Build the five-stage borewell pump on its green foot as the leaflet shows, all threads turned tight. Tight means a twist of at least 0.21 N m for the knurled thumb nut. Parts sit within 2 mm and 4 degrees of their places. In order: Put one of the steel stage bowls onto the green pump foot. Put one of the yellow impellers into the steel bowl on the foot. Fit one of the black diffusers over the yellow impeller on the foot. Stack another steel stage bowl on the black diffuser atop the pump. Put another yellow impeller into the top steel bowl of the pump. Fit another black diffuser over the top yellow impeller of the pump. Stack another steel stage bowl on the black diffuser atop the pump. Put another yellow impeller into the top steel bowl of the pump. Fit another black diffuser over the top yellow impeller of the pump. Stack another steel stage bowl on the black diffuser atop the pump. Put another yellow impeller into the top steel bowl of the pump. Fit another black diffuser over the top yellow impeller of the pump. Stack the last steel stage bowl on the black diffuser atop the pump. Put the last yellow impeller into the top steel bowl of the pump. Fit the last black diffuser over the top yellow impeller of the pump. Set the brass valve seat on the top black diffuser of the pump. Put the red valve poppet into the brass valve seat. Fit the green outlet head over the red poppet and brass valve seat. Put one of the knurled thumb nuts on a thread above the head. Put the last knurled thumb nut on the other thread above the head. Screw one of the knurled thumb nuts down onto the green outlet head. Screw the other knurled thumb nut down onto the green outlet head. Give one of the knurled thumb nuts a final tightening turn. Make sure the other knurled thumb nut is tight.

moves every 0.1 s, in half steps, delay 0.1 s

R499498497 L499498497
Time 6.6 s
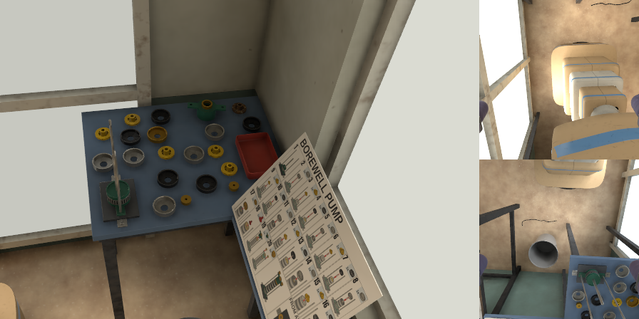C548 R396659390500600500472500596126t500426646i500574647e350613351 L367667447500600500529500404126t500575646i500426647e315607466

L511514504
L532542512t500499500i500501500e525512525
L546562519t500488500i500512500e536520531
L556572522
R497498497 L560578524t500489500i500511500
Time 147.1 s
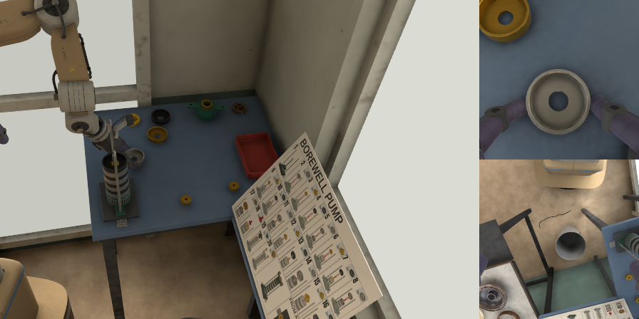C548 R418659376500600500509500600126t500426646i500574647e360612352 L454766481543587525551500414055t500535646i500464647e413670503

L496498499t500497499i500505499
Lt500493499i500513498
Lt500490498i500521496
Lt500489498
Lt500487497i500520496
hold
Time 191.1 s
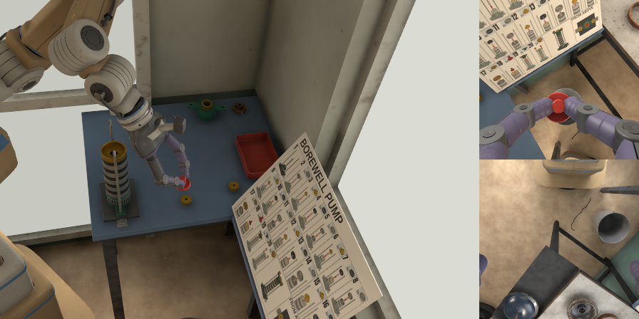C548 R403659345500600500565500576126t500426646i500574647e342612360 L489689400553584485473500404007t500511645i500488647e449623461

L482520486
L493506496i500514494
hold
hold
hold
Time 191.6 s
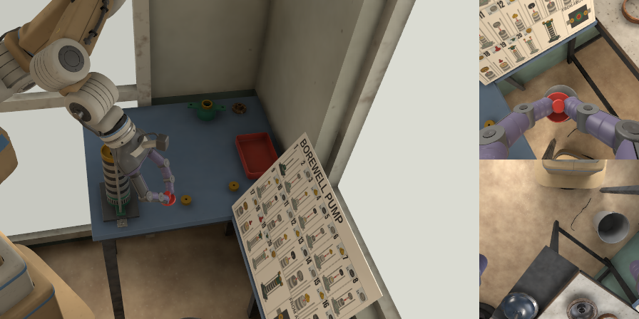C548 R403659346500600500565500576126t500426646i500574647e342612360 L486693397553584486473501404007t500511645i500488647e449623458

hold
hold
L498498499
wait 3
B500500503
B500500513
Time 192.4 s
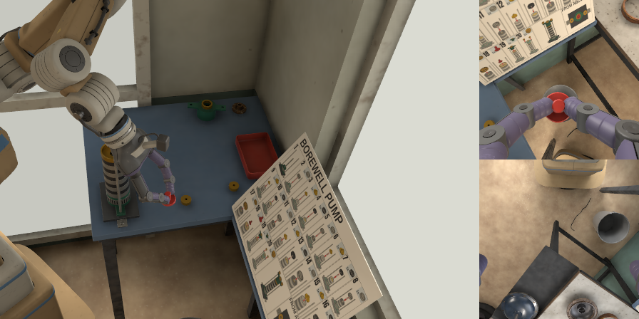C548 R403659346500600500564500577126t500426646i500574647e343612360 L487693397553584486474501404007t500511645i500488647e449623459

B499499528
B499499541
B499499552
B498499562
B498499569
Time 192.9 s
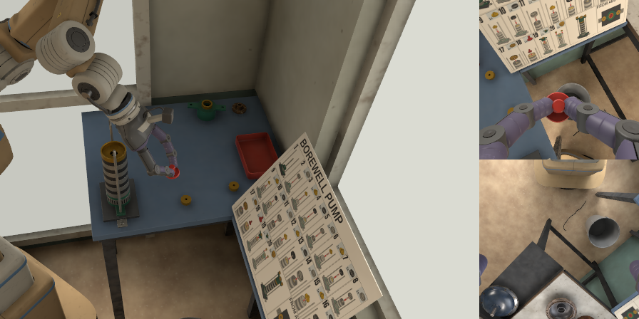C548 R413659356500600500551500586126t500426646i500574647e351612359 L487693420554584495490500401007t500511645i500488647e440623475

B498498573
B498498572
B498499570
B498499563
B499499554
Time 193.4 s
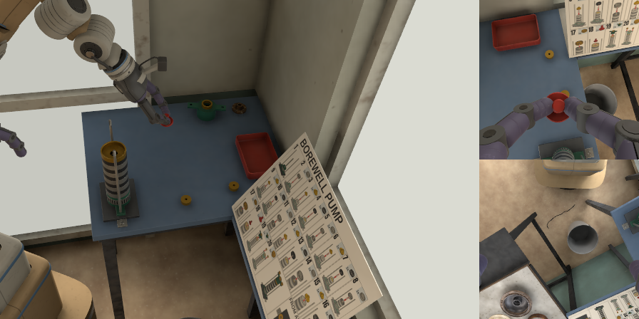C548 R425659374500600500526500596126t500426646i500574647e363612362 L478693456554584509516500401007t500511645i500488647e419623496

B499499543
B499499529
B500500514
hold
hold
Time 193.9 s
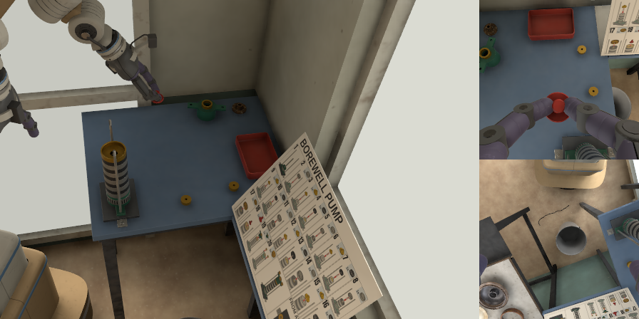C548 R428659382500600500517500599126t500426646i500574647e368612363 L473693468553584514526500403007t500511645i500488647e411623502

hold
hold
L475514475e496488480
L450532452e496484461
L435528436500500500500e498484449
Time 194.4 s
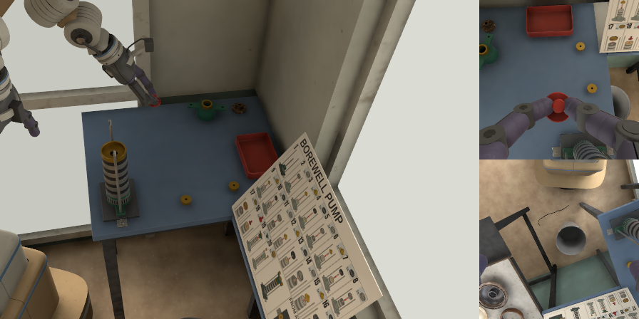C548 R428659382500600500517500598126t500426646i500574647e368612363 L469697463553584515526501403007t500511645i500488647e410621498

L429516428e498482442
L430506431e493482439
L438504440
L456522456499498502500t500493498i500515493
L475544475
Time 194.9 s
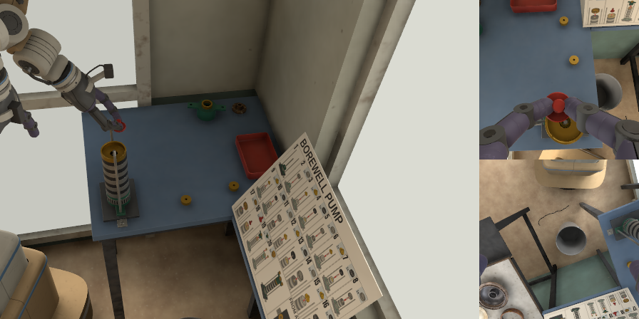C548 R427659381500600500517500598126t500426646i500574647e368612363 L453701447553583515526500404007t500512645i500488647e408617483

L485554487
L493548496
L494528498
L496506499
hold
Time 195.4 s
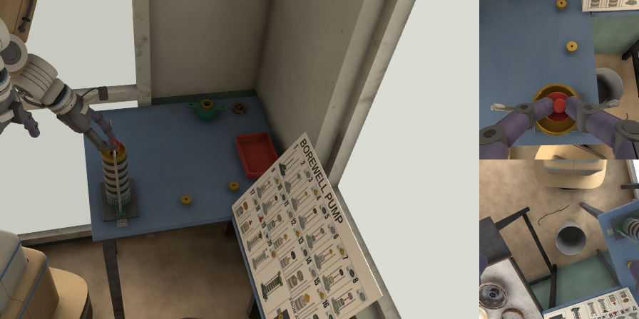C548 R428659382500600500517500598126t500426646i500574647e368612363 L451711445552584515527500404007t500512646i500488647e413621478

hold
hold
hold
L497498501
hold
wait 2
